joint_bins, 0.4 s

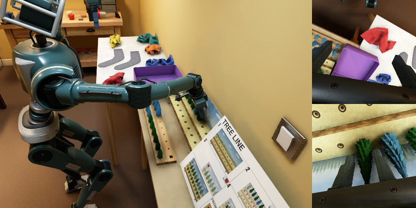R joints 99 39 -112 62 -87 62 -144, 653 -341 89, 33 -6 -94, 21 98 1, 36. L joints 154 31 -99 99 149 -105 72, 269 103 445, 0 0 -100, 0 100 0, 110. Torso joints 332. Base. Camera 86 -974 758, 35 71 -61, 90 -42 3

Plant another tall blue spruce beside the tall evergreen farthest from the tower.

158 156 120 199 114 142 169 83 128 128 128 128 128 128 128 255 128 128 128 128
